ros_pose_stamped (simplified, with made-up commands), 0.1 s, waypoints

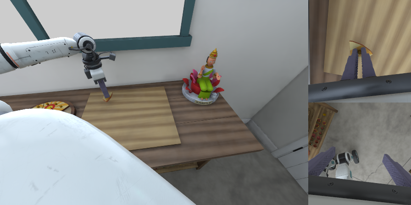R 320 -366 184, 0 0 -100, -42 -91 0, 128. L 349 514 80, 0 0 -100, -43 -90 0, 10. Base. Head 36 47. Camera 135 46 496, 55 40 -73, 58 -81 0
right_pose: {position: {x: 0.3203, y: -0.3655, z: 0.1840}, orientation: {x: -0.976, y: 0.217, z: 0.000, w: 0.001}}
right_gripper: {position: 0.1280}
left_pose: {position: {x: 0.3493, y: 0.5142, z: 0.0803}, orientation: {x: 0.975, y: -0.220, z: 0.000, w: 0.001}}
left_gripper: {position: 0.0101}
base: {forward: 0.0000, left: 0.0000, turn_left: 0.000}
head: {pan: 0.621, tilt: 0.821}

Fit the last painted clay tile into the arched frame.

right_pose: {position: {x: 0.3200, y: -0.3659, z: 0.1838}, orientation: {x: -0.975, y: 0.222, z: 0.000, w: 0.000}}
left_pose: {position: {x: 0.3093, y: 0.5430, z: 0.0800}, orientation: {x: 0.988, y: -0.151, z: 0.000, w: 0.001}}
left_gripper: {position: 0.0063}
head: {pan: 0.607, tilt: 0.822}
